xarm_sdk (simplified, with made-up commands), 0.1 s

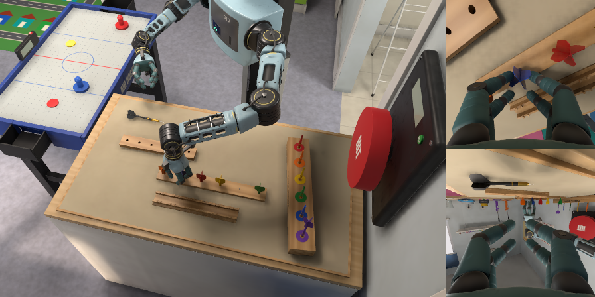R 452 -51 120, 33 92 -19, -94 34 0, 15, tips 18 -16 131, 19 16 131, -19 16 131, -19 -16 131. L 537 368 57, 0 1 -100, -23 97 1, 20, tips 19 18 131, 19 -18 131, -19 -18 131, -19 18 131. Base. Camera 753 1015 1142, -31 -50 -81, -85 53 0
right.set_servo_cartesian([452.4, -51.2, 120.5, 179.3, 79.3, -110.7])
right.set_gripper_position(117)
right.move_thumb(18.2, -15.7, 131.3)
right.move_index(18.6, 15.9, 131.3)
right.move_middle(-18.6, 16.4, 131.4)
right.move_ring(-18.6, -16.1, 131.3)
left.set_servo_cartesian([537.5, 368.3, 57.4, 179.5, -0.1, -166.5])
left.set_gripper_position(153)
left.move_thumb(18.8, 18.3, 131.2)
left.move_index(18.6, -18.1, 131.2)
left.move_middle(-18.6, -18.3, 130.8)
left.move_ring(-18.6, 17.9, 130.7)
base.move(0.0, 0.0, 0.0)

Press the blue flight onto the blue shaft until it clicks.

right.set_servo_cartesian([452.4, -51.1, 120.5, 179.3, 79.3, -110.6])
right.set_gripper_position(118)
right.move_thumb(18.2, -15.8, 131.3)
right.move_index(18.6, 16.0, 131.4)
right.move_middle(-18.6, 16.3, 131.6)
right.move_ring(-18.6, -16.1, 131.5)
left.set_servo_cartesian([537.3, 368.3, 47.8, 179.5, 0.0, -166.5])
left.set_gripper_position(151)
left.move_middle(-18.6, -18.4, 130.8)
left.move_ring(-18.6, 18.0, 130.6)
